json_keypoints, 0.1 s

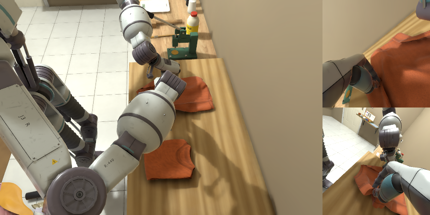R 481 -86 114, 0 0 -100, 0 100 0, 0, tips 22 52 151, 30 70 154, 6 67 152. L 540 123 23, 1 17 -99, -98 -17 -4, 0, tips 20 -55 151, 28 -66 154, 6 -61 154. Base. Camera 438 -731 922, 4 60 -80, 100 -7 0
{"right": {"points": [481.9, -85.9, 234.4, 481.4, -96.4, 114.5, 481.3, -76.4, 114.4], "thumb": [22.2, 52.0, 151.0], "index": [30.0, 69.7, 154.1], "middle": [6.1, 66.6, 152.4]}, "left": {"points": [538.7, 102.2, 141.6, 529.8, 121.1, 23.0, 549.5, 124.5, 23.8], "thumb": [19.6, -55.0, 151.2], "index": [28.2, -65.6, 153.9], "middle": [6.0, -60.9, 153.8]}, "base": [0.0, 0.0, 0.000]}

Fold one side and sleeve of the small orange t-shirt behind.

{"right": {"points": [482.4, -85.4, 236.0, 481.7, -95.8, 116.0, 481.6, -75.8, 116.0], "thumb": [25.3, 75.1, 140.9], "index": [29.1, 50.8, 146.1], "middle": [6.4, 62.2, 150.2]}, "left": {"points": [538.7, 102.4, 139.4, 529.2, 121.3, 20.8, 549.5, 124.8, 21.5], "thumb": [24.8, -79.8, 140.0], "index": [28.7, -47.1, 145.6], "middle": [6.9, -52.6, 149.6]}, "base": [0.1, 0.0, 0.000]}
